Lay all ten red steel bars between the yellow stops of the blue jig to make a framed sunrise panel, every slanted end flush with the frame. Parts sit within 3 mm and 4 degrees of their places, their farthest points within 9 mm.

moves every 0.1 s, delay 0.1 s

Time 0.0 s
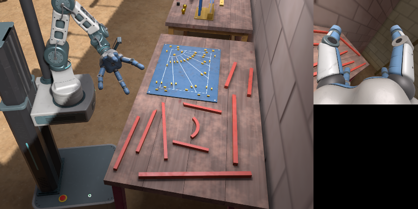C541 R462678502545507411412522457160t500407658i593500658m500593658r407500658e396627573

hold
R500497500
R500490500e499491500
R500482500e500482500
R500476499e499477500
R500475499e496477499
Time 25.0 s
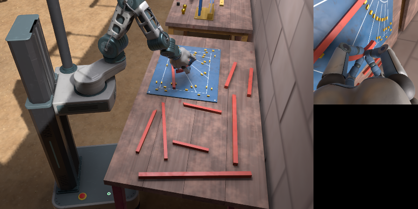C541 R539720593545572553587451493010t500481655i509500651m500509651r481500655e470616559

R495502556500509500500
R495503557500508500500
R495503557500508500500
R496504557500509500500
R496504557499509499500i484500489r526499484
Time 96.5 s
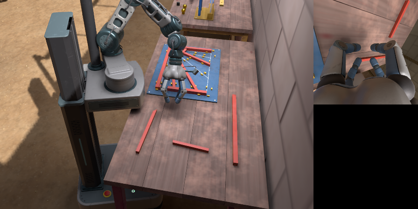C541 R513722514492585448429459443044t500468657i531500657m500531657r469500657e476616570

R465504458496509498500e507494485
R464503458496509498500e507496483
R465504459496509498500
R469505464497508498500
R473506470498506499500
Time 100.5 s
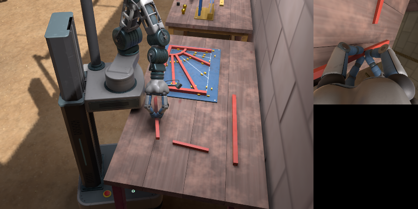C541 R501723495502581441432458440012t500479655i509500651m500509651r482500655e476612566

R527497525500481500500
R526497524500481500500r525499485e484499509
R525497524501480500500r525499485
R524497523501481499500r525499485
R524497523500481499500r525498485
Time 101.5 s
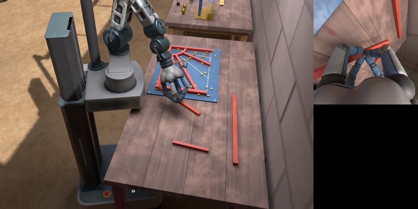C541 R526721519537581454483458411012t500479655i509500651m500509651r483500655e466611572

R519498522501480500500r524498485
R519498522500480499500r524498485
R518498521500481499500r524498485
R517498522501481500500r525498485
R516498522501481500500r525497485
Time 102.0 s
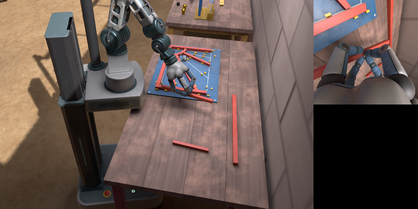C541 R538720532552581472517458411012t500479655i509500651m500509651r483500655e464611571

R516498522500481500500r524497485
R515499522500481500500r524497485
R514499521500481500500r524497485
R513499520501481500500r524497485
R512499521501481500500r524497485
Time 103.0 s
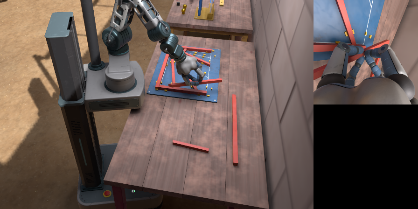C541 R551719553558581507565458437012t500479655i509500651m500509651r483500655e471613567

Rt501517491r524496485
Rt501517491r524496485
Rt501517491r524496485
Rt501517491r524496485
R501499501500498500500t501517491r524496485
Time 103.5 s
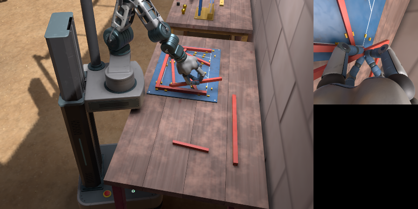C541 R551719554558581508566459438012t500479655i509500651m500509651r483500655e471613568

R502499504500495500500t501517491r524496485
R505500509500492500500t501517491r524496485
R507500514500488500500t501517491r524496485e510501497
R508499517500484499500t501517491r524496485e514501496
R508500519500482500500t501517491r524495485e517501496
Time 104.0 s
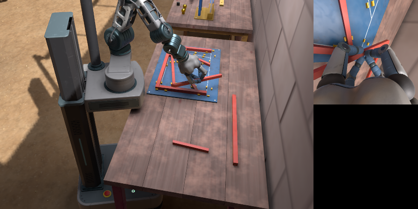C541 R553719559556581518576458450012t500479655i509500651m500509651r483500655e475613566

R508500520500481500500t501517491r524495485e518502496
R508500521500481500500t501517491r524495485e518502496
R507500520500481500500t501517491r524495485e517503495
R506500520500481500500t501517491r524495485
R505500520500481500500t501517491r524495485
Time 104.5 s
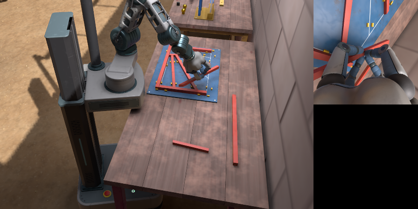C541 R557720570546581535589459479012t500479655i509500651m500509651r483500655e484615564

R505501520501481500500t501517491r524495485
R504501520501481500500t501517491r524495485
R503501519500481500500t501517491r524495485
R502500520500481500500t501517491r524495485
R502501520500481500500t501517491r524495485
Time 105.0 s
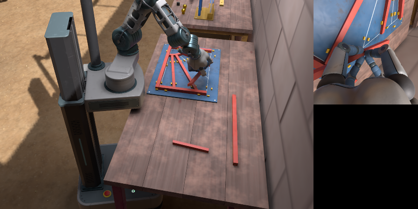C541 R558720581531581549591459510012t500479655i509500651m500509651r483500655e492618562

R502501519501481500500t501517491r524495485
R501501519501481500500t501517491r524495486
R500501520500481500500t501517491r523495486
R499502520500481499500t501517491r523495486
R498502520500481499500t501517491r523495486
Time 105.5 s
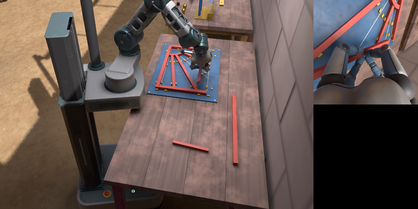C541 R558721592513581557581459541012t500479655i509500651m500509651r483500655e501622563

R498502519500481500500t501517491r523495486
R497501519500481500500t501517491r523494486
R496502520500481500500t501517491r523494486
R495502520500481500500t501517491r523494486
R495502519500481500500t501517491r523494486
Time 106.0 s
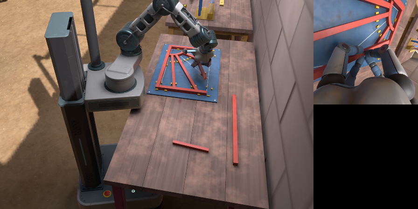C541 R556722602493581558563459566012t500479655i509500651m500509651r483500655e510626566

R494503519501481500500t501517491r523494486e512513509
R493503519501481500500t501517491r523494486e513511509
R492503519500483500500t501517491r523494486e513509511
R494504516500485500500t501517490r523494486e511507510
R494505513500488500500t501517490r523494486e509510509
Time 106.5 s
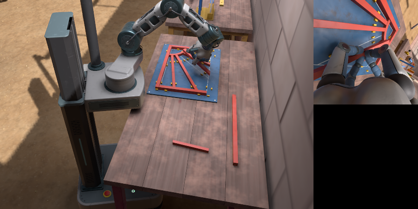C541 R552724611476581553541459581012t500479655i509500651m500509651r483500655e515630570

R495506509500491500500t501517491r523494486e506508507
R497505505500495500500t501517491r523494486e505505504
Rt501517491r523494486
Rt501517491r523494486
Rt501517491r523494486
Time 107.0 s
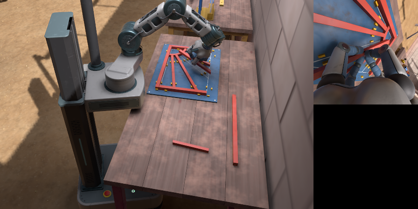C541 R550726615470581550531458585012t500479655i509500651m500509651r483500655e518633573

R500500499500500500500t501517491r522494486
Rt501517491r522494486
Rt501517491r522494486
R500499500t501517491r522494486
Rt501517491r522494486
Rt501517491r522494486
R500500500t501517491r522493487
R500505500499503499500t501517491r522493487
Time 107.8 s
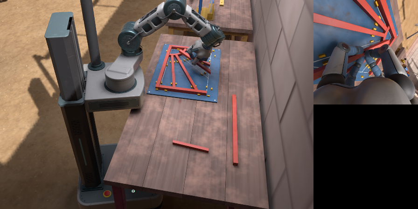C541 R550726614470581550531458585012t500479655i509500651m500509651r483500655e518633573

R500511500498507499500t501517491r522493487
R499514501498506499500t501517491r522493487
R500513500t501517491r522493487
R500511501t501517491r522493487
R500508501t501517491r522493487
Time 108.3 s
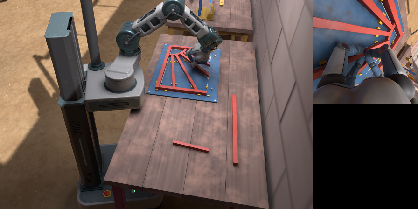C541 R551732615474582551537460584012t500479655i509500651m500509651r483500655e517634573

R499505502t501517491r522493487
R499503501t501517491r522493487
Rt501517491r522493487
Rt501517491r522493487
Rt501517491r522493487
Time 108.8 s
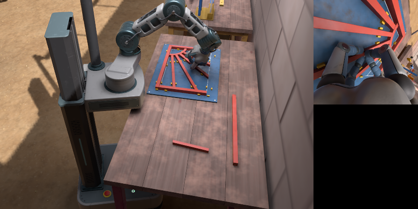C541 R550735615474582550536460584012t500479655i509500651m500509651r483500655e518636574

Rt501517491r522493487
Rt501517491r522493487
R500500500t501510496i492500495m500492495r512497494
R500499500t500501500i499500500m500499500r501500500
R500498500t500498500i502500500m500502500r498500500
R500498500t500496500i504500500m500504500r497500500
R500497500r498500499
R500495500
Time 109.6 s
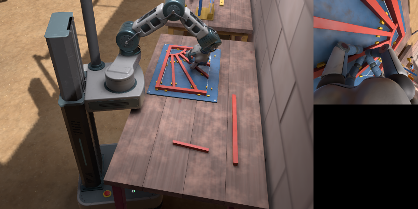C541 R550734615474582550536460584019t500475656i512500651m500513651r478500656e517635574

R500492499
R499487500i506500502m500506502r497500500
R499483496500501500500t500499501i510500504m500510504r495500501
R498480488499502500500t500498501i512500505m500511505r494500502
R496482476497503501500t500495501i513500504m500512504r493500501
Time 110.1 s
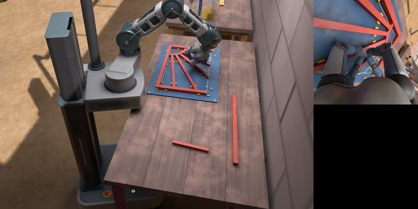C541 R550729615474582550537460584025t500474656i518500653m500518653r476500656e515632574

R494486465495504501500t500495501i510500503m500509503r494500501
R493491457494505501500m500507502
R492493451493506501500
R492494447493507501500
R491494446492507501500i501500500e483495487
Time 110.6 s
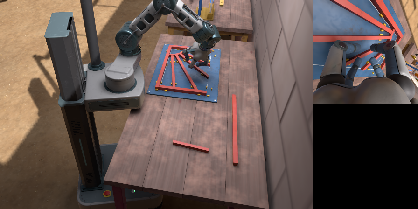C541 R547722593478587545545469583043t500469657i531500657m500531657r469500657e506624566

R491495446492507501500m500501500
R491496446492507501500
R491497446492507501500
R491498445492507501500
R491498445492507500500
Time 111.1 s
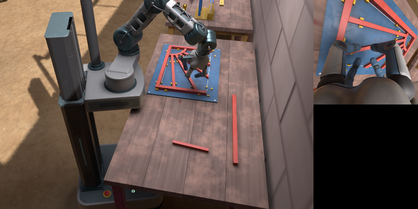C541 R542720565483592536556479580044t500468657i531500657m500532657r469500657e498621560

R492499445492507500500
R492500445492507500500
R492501446492507500500
R492501445492508499500e495505487
R492502445492508499500e498504487
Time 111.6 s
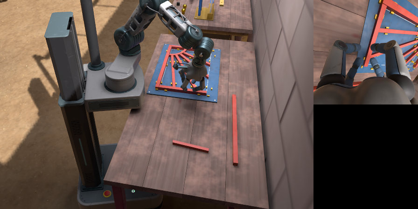C541 R538720537487596526567489574044t500468657i531500657m500532657r469500657e495621554

R491503445492508499500e502502486
R492503445493508499500e505501484
R492504445493508499500e507502482
R492505445493508499500e508503481
R492506446492507498500
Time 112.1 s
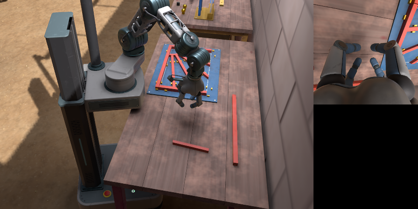C541 R533721508492598516577495564044t500468657i531500657m500532657r469500657e498623544

R491506446493508498500
R491507446493508498500
R492508445493508498500
R492509449494507498500
R493509455494507498500
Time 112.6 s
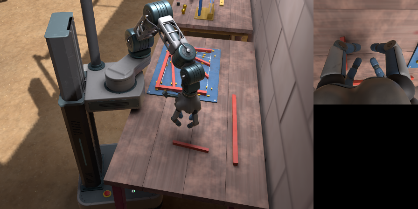C541 R529725480497600506585499553044t500468657i531500657m500532657r469500657e501628531

R494510464495506498500e500514482
R496509475496504499500e501511487
R497507485498502499500
R499504493
hold
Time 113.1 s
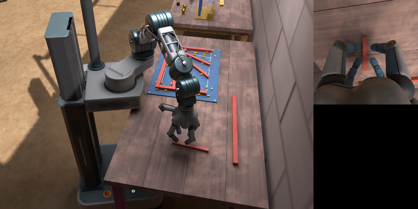C541 R527729465500600501589500547044t500468657i531500657m500532657r469500657e501632524

hold
hold
hold
R501507500
R501515501
